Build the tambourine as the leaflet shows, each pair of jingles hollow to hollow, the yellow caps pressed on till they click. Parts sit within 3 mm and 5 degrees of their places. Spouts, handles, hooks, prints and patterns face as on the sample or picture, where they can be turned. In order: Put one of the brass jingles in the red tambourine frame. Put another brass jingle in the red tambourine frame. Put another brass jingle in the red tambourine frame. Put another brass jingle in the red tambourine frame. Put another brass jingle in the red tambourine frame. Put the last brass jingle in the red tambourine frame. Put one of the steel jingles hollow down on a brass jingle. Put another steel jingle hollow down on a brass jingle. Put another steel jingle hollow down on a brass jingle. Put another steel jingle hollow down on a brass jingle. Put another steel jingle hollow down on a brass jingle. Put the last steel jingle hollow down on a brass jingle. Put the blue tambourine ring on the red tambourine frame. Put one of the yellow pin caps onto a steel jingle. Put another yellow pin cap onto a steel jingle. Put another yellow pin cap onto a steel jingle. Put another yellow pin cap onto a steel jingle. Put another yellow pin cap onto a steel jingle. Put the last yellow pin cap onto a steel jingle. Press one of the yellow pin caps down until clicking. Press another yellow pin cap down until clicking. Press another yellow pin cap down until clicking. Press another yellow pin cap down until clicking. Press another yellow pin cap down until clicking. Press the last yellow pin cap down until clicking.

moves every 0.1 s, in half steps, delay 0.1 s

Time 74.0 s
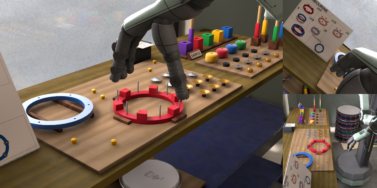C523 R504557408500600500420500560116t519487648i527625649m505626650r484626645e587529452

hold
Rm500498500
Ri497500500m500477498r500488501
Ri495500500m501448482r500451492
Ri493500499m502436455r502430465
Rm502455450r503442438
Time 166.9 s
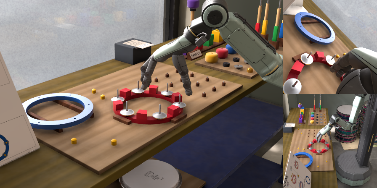C523 R520606520500600500407500536116t520488648i527625649m505625650r484626646e621598512

R460486488502498502500t500512501i500490501m500488500r500489500
R440490483501494508500t500511500i500490500m500491500r500489500
R423498476499490512500t500510500i500491499m500491500r500489500
R411502474500488514500t500510500i500491499m500490500r500489500
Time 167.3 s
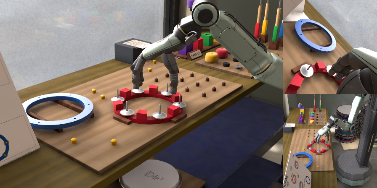C523 R510604517497600500406497534089t520503649i527612650m505610650r484612646e614596511

R404506470502488516500t500511500i500490500m500489500r500490500
R402508469502490516500t500511500i500490500m500489500r500490500
R402508469500490514500t500510500i500489500m500489500r500489500
R402506471500488516500t500509500i500489500m500494500r500489500
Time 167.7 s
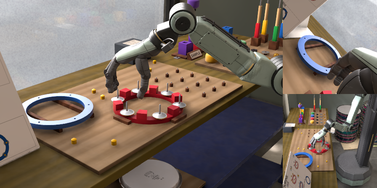C523 R488605511487599501404487525063t520516649i527599650m505596650r484598646e604592510

R406508472500488518500t500507500i500495500m500495500r500495500
R413512474500490516500t500502500i500495500m500496500r500496500
R423518476500492514500t500502500i500496500
R446528484t500508498i500494499
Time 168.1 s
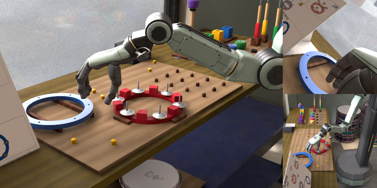C523 R468607505477597499404478517048t520523649i527590650m505589650r484590646e593587509

R467532492498498504500t500501500i500499500
R485520496t500504500i500497500m500498500
Rt500497501i500501501m501500500
Ri500501500m500501500
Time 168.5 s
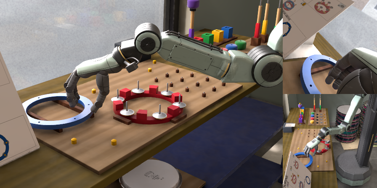C523 R461612503475597498404476516041t520527649i527586650m505587650r484589646e589585508

Rm500501500
R500504502
R500518502
R500530502
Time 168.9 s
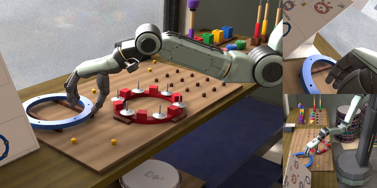C523 R461613503474597498405475516044t520525649i527588650m505588650r484589646e589585508

R502534500
R502530500
R500518500
hold
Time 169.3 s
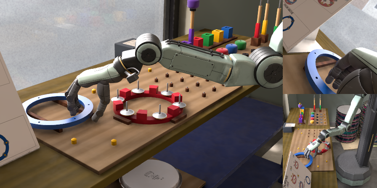C523 R461620503475597498404475516044t520525649i527588650m505588650r484589646e590586509

hold
Rt500501500r500499500
Rt500505500i500497500m500496500r500496500
Rt500506500i500496500m500495500r500495500
Rt500506500i500496500m500495500r500495500
Rt500505500i500496500m500495500r500495500
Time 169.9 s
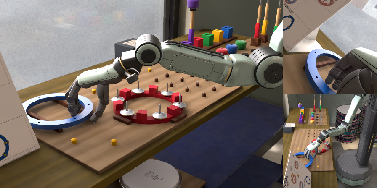C523 R461620503474597498405475516038t520529649i527585650m505585650r484585646e590586509

Rt500504500i500496500m500495500r500495500
Rt500505500i500496500m500495500r500494500
Rt500505500i500496500m500495500r500494500
Rt499500500i500501500m500495500r500494500
